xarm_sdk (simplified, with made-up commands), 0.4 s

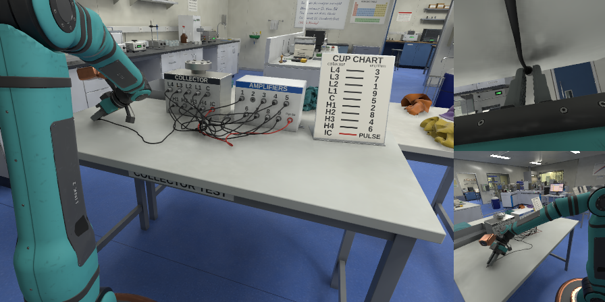R 610 376 24, -7 81 -58, -100 -8 0, 12. Camera -182 -386 364, 86 26 -43, 30 -95 3
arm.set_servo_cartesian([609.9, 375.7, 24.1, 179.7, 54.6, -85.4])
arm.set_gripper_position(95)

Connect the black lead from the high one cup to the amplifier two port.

arm.set_servo_cartesian([617.7, 305.5, 76.1, 180.2, 54.1, -96.5])
arm.set_gripper_position(1)
